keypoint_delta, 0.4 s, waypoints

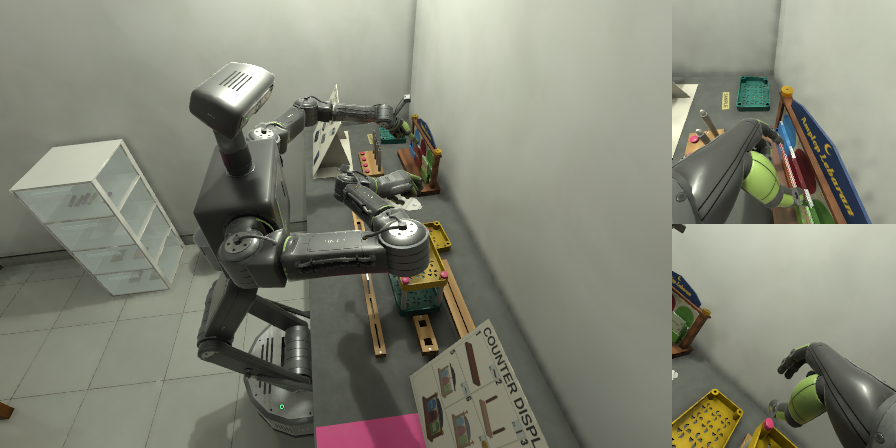R 162 645 774, 52 83 19, 78 -55 29, 39, tips 15 20 124, 23 74 125, 7 74 125, -10 40 66, -21 39 59. L 267 748 1276, 68 73 -10, 7 -20 -98, 47, tips 15 -4 124, 15 -88 125, 6 -45 64, -10 -42 58, -22 -41 52. Base. Camera 925, -6 69 72, 100 8 0

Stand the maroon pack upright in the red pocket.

R500500500496503499504498501t500500500r500500499l500500499 L510512504499500511501496480t501491501i501508500m500500500r500500500l500500500 B500500500
